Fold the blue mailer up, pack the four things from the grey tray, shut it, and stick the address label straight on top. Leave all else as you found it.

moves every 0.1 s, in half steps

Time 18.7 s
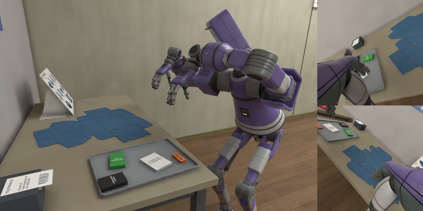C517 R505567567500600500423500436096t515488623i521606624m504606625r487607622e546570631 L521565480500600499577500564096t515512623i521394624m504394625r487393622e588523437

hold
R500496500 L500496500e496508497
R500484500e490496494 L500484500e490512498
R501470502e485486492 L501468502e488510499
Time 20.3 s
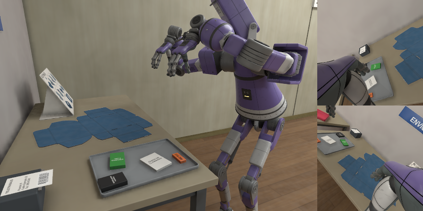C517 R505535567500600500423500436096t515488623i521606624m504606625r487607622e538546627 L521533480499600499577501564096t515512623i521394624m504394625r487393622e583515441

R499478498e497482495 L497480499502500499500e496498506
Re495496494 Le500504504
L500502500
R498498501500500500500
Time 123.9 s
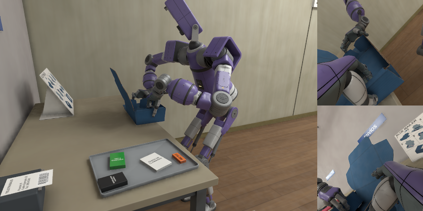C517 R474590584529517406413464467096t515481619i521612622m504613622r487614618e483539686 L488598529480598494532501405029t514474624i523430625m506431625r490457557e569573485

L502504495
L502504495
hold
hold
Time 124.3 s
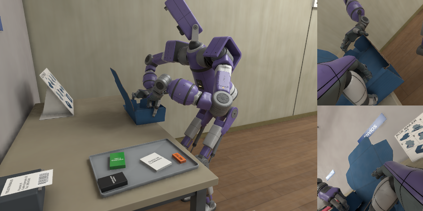C517 R474590584529517406413464467096t515481619i521612622m504613622r487614618e483539686 L489598529480598494532501405028t515473623i523430625m506431625r490457556e569572485

L502504499502502499500
L501504497512502503500
L503504496523500507500
L503504496529500510500
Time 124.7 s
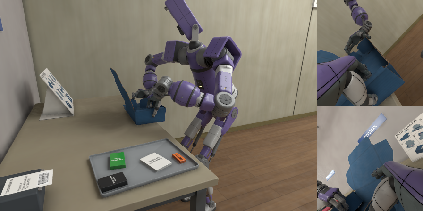C517 R474590584529517406413464467096t515481619i521612622m504613622r487614618e483539686 L489598528476597504532512406026t514472623i523431625m507432625r490457556e572573485

L503506496531500510500
L501506497520500506500
Lt504477492r500500499
hold
hold
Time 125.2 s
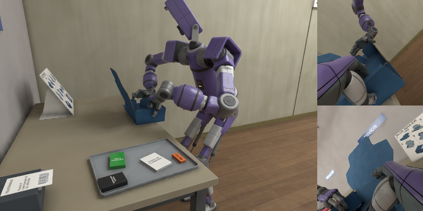C517 R474590584529517406413464467096t515481619i521612622m504613622r487614618e483539686 L489598528473595515531524408024t514471622i523431625m507432625r490457556e576575486

L496504506497500499500t502489497i500507498m499508497
L496502511492500497500t500501500i500501500m500501500r500500501
L497500512491500495500i500499500m500499500
L496500511491500495500t500501500i500498500m500498500
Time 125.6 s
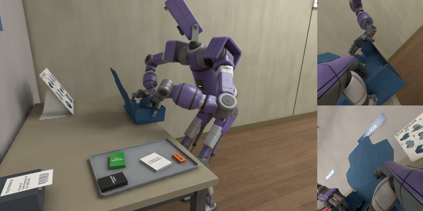C517 R474590584529517406413464467096t515481619i521612622m504613622r487614618e483539686 L488598529474596511532520407027t514474623i523430625m507432625r490457556e575575486

L496498511489502496500i500498500m500497500
L497498512489502496500t500501500i500497500m500497500
L497498512489500496500t501509500i500490500m500490500r500502503
L496496511489500496500t501517501i500483500m500486500r500502506
